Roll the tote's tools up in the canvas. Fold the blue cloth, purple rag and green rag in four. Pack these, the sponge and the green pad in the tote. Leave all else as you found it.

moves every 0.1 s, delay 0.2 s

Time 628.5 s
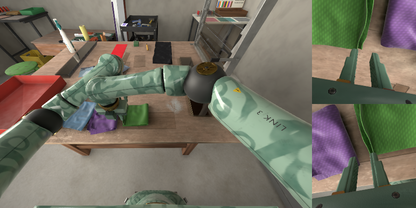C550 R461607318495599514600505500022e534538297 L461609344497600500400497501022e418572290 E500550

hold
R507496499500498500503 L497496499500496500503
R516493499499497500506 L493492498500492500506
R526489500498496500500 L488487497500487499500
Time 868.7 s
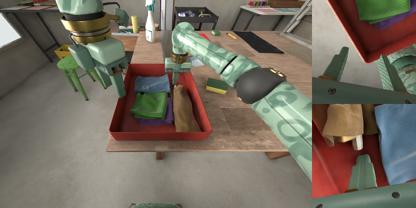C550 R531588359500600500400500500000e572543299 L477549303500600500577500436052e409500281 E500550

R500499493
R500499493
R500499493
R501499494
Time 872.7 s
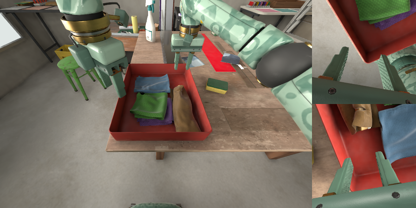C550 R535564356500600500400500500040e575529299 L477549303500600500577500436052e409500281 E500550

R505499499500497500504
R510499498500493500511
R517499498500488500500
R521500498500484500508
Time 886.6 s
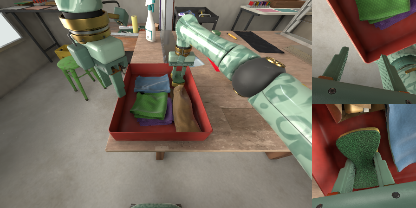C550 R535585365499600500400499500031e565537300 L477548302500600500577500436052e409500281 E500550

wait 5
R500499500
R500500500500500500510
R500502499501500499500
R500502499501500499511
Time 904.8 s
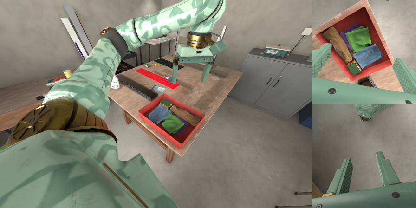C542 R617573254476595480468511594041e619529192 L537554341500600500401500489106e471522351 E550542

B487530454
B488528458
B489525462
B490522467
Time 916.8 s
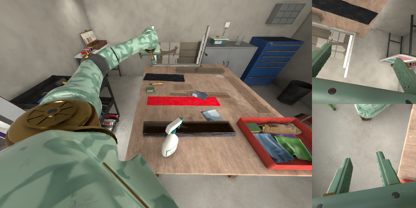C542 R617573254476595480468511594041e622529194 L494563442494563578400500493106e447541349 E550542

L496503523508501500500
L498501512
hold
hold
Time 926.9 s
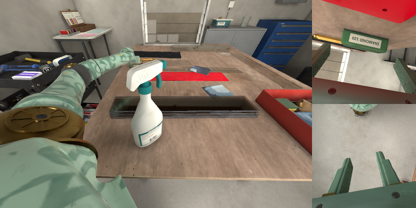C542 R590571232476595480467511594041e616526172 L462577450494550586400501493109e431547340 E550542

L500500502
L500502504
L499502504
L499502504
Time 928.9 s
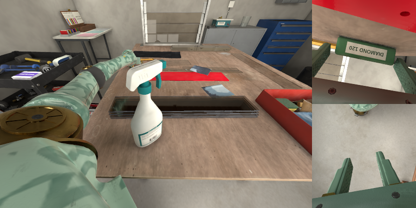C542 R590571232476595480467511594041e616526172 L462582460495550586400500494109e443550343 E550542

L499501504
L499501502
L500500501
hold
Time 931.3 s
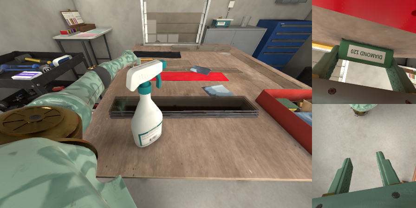C542 R590571232476595480467511594041e616526172 L462583462495550586400500494075e448551344 E550542

L499499499
L499499499500500500494
hold
L500495499
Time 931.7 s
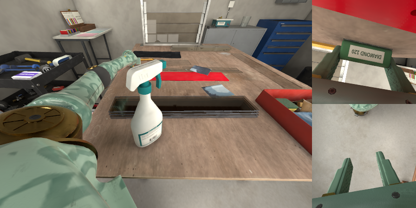C542 R590571232476595480467511594041e616526172 L462583462495550586400500494071e448551344 E550542

L500490497
L499484494
L499481492501500500508
L499481489
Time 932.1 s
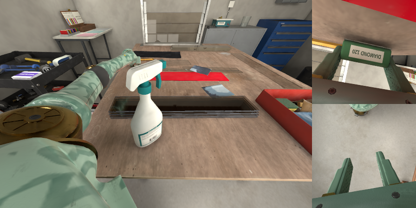C542 R590571232476595480467511594041e616526172 L462581461495550586400499494070e447550344 E550542

L500483485
L500485482
L500487481
L500488481
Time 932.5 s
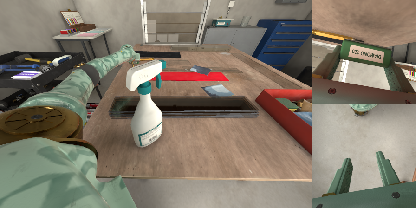C542 R590571232476595480467511594041e616526172 L462573455495549587400499494071e435547341 E550542

L500489480
R500499499500500499500 L500488480
L500488480
L501488481
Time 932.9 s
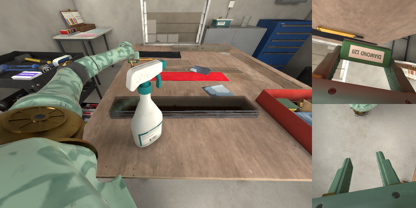C542 R590571232476595480467511594041e616526172 L462569448495549587400500494071e429545339 E550542

L501489481
L500488481
R499500500 L500488481
L500490484
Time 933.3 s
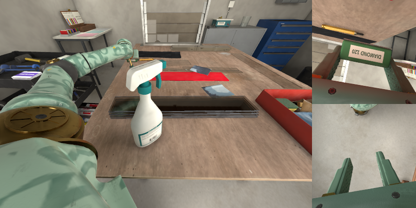C542 R590571232476595480468512594041e616526172 L463564440495550587400499494071e422542336 E550542

L500493489
L500497494
hold
hold
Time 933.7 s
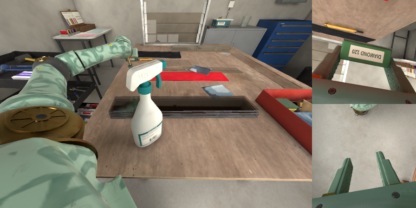C542 R590571232476595480468512594041e616526172 L463561434495550587400500494071e418539333 E550542

L499499500
R500499499
R500496499 L499496499
R499492499e498493499 L499491499e500495500
R499488499e496488499 L499486499e500491499
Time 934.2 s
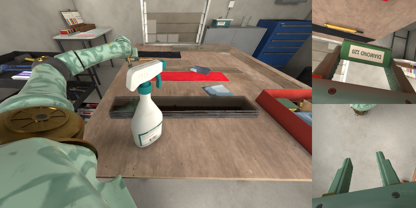C542 R590571232476595480467512594041e616526172 L463561434495550586400500494071e417539333 E550542

R499484499e494484498 L499482499e500487499
R499480499e493480498 L499480499500500499500e501486499
R499476500e492476498 L499476499e501484499
R499473499e492474498 L499473499501500500500e502483499
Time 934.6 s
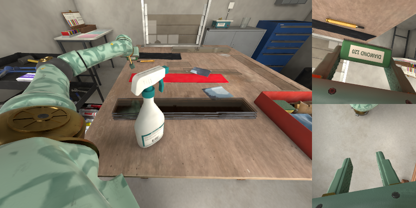C542 R592570233476595480468511594041e617527173 L465560436495550587400500495071e420541335 E550542

R499472499e492473498 L499471499e502483499
R499476499501500499500e493476498 L500475499e502484499
R500480500e494480499 L500480499e502486499
R500484500e494483499 L500484499e502487499
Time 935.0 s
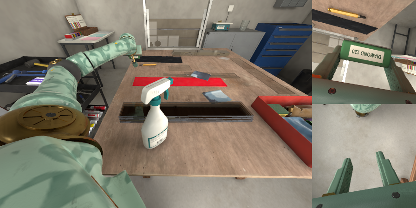C542 R596568237477595481467511594041e617524176 L469558440495549587400500494071e425542338 E550542

R500482500e493481500 L499481499e502485498
R499477499500500500500e492477499 L499476499e503482498
R499475499e492475499 L499474499e504481499
R500477499e493476499 L500478500e504481499
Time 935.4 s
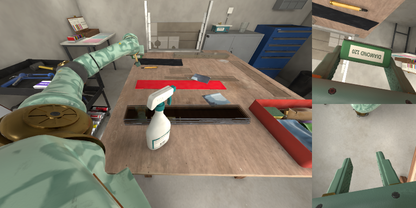C542 R600570240477595481467511594041e618524179 L473559443495549587400500495071e430545340 E550542

R500480500e493479500 L500480500e503482498
R500478500e493478500 L500478499e503482498
R499476500e493476500 L499476499e504480498
R499476499e493475499 L500475499e504479498
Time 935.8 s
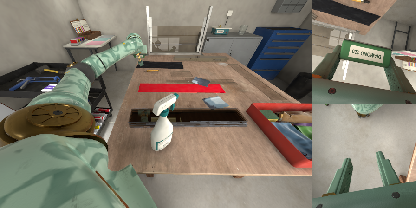C542 R604570243477595481467511594041e619524182 L476560446495549587400500495071e435547343 E550542

R500477500e493476500 L500476500e504480498
R500477500e493476500 L500476500e504480498
R500478499e494478500 L500478499e504480498
R500476499e494477500 L500476499e504479498
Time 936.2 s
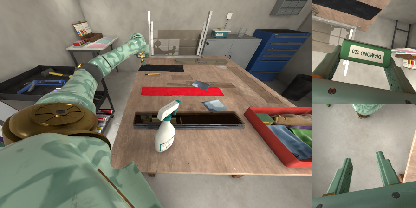C542 R607570246477595481467511594041e619524185 L480560449495549587400500495071e440549345 E550542

R500476500e494477500 L499476499e504479498
R500478500500500500500e494477501 L500477500e505479498
R500478500e494477500 L500478500e505478498
R500476500e494476500 L501476499e505477498
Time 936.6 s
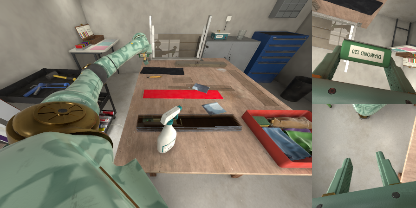C542 R610570249477595481467511594041e620526187 L483560451495549587400500495071e444551347 E550542

R500476500e494475501 L500475499500500500500e505477498
R499476499500500500500e494476501 L500476499e505477498
R500477500e495477501 L500477500e505477498
R500479500e495478501 L500479500e505478498
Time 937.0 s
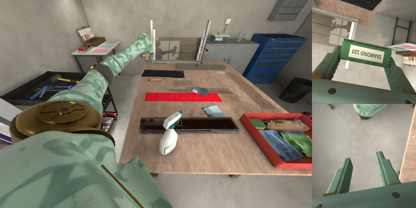C542 R614571252477595480467511594041e621526190 L486561454495549587400500495071e449552348 E550542

R500482500500500500500e496480501 L500482500e504479498
R500486499e497484500 L500486499e503483498
R500491500 L500491499e502489500
R500495500 L500495500e503497501
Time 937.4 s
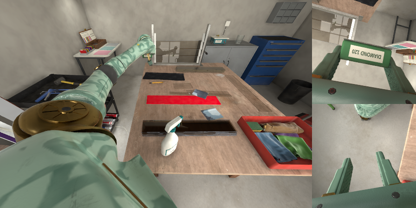C542 R616573254476595480467512594041e621527193 L489563456495549587400500495071e453553349 E550542

L500498500499500501500e503500501
hold
R500499499
hold
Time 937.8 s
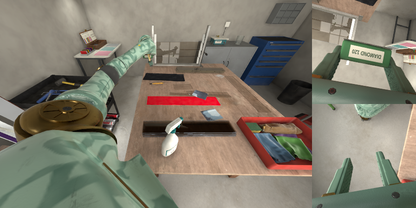C542 R617573254476595480468512594041e621526193 L489564457495550586400499495071e455552349 E550542

hold
L502499495
L506499487499501500500
L510499476498503500500
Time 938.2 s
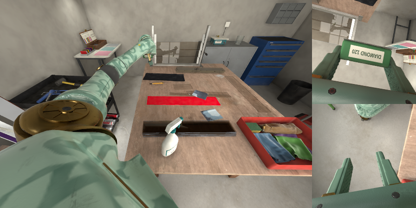C542 R617573254476595480468511594041e621526193 L489563457495550586400499495071e455552349 E550542

L513499466497504500505
L516500461497505500500
L518501460496505500500
L519501460496505500507
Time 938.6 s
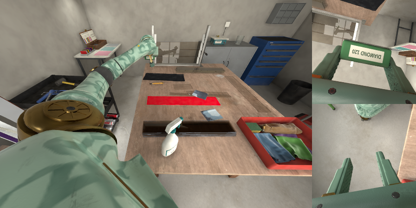C542 R617573254476595480468511594041e621526193 L494563446499552585400499499070e449553348 E550542

L518500460496505501500
L518500460496505501500
L518500459496505500500
L518500459496505500506
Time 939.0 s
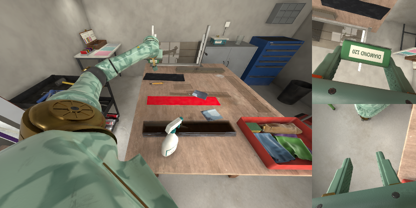C542 R617573254476595480468511594041e621526193 L502564429504556583400498506069e442552346 E550542

L518500459496505501500
L518501460496506501500
L518501460496505500500
L518500460496505500500
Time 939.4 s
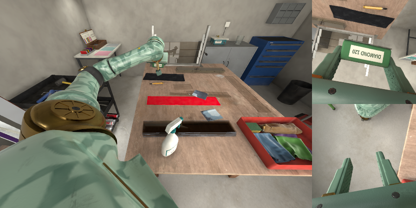C542 R617573254476595480468511594041e621526193 L511564411511560579401498515069e439551345 E550542

L519500459496505500505
L519500459497505501500
L518500459497505501500
L518500459496505500500
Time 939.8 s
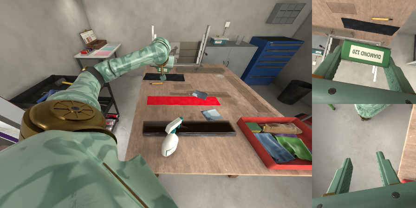C542 R617573254476595480468511594041e621526193 L518564394516564575402499522068e442552346 E550542

L519501459496505500500
L519500459496505501500
L519501459496506501500
L516500464497505500500
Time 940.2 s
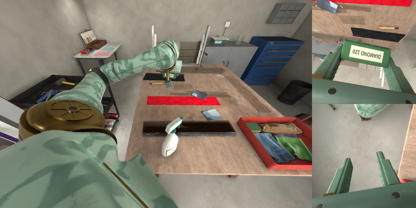C542 R617573254477595480468511594041e621526193 L525565380520567571404500528068e446553347 E550542

L512500472498504500500
L507500483498502500500
L504500492
hold
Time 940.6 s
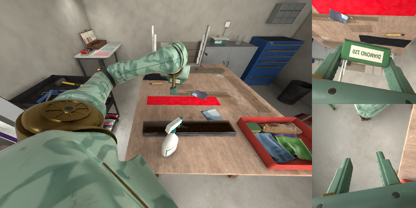C542 R617573254477595480468511594041e621526193 L531565366524570568406500534068e453554349 E550542

hold
L499499500
hold
B502498501
B503495501
B505492502
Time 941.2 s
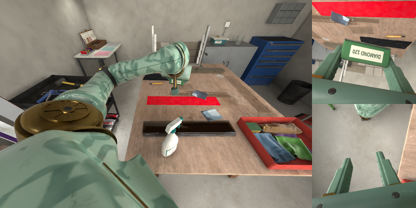C542 R617573254476595480468511594041e621526193 L532565366524570567406501534068e455553349 E550542

B507489503
B509486504
B510484504
B512482505
